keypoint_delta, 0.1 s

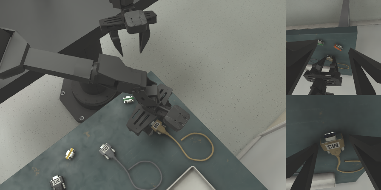R 65 685 194, 27 94 -21, 61 0 80, 52. L -11 607 392, 11 87 -48, 96 4 28, 52. Camera 1501, 3 92 39, 100 -4 0

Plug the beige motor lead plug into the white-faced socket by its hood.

R500501500511500515489500485 L500500500500500500500500500
